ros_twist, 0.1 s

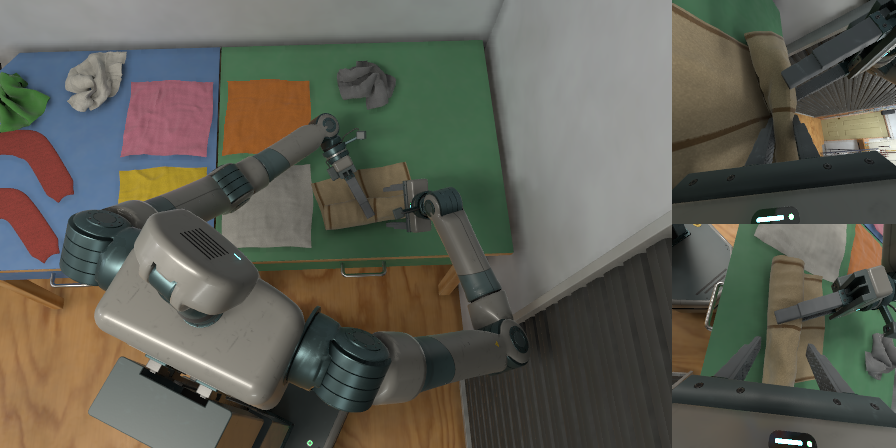R 563 -152 885, 13 48 -87, 80 47 38, 84. L 534 -102 855, -50 -77 -40, -38 -22 90, 30. Base. Camera -28 -256 2357, 31 14 -94, 43 -91 1

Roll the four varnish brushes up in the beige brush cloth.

right_twist: {linear: {x: 0.007, y: 0.026, z: -0.051}, angular: {x: 0.01, y: 0.01, z: -0.03}}
right_gripper: {position: 0.084}
left_twist: {linear: {x: 0.000, y: 0.000, z: 0.000}, angular: {x: 0.00, y: 0.00, z: 0.00}}
left_gripper: {position: 0.024}
cmd_vel: {linear: {x: 0.000, y: 0.000}, angular: {z: 0.00}}
